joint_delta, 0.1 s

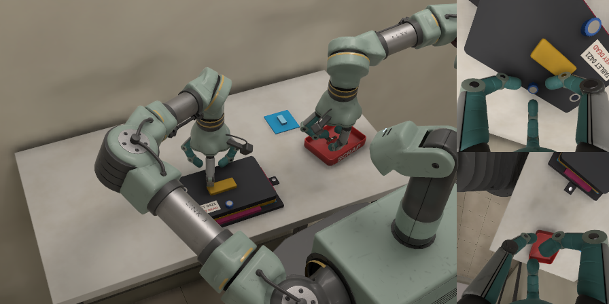R joints 122 38 -102 125 -95 100 -119, 371 -148 120, 0 0 -100, 99 -16 0, 9, tips 0 0 147, 17 9 108, -16 10 108. L joints 110 21 -109 94 -100 93 -172, 509 82 40, 0 0 -100, -85 53 0, 42, tips 0 30 132, 25 -14 133, -25 -14 133. Torso joints 246. Base. Camera -311 568 1081, 58 -38 -72, -53 -85 1

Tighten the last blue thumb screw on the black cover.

R500500500500500500500501t500500500i499500500m500500500 L506506507507499506536501t500502501i500500500m499500500
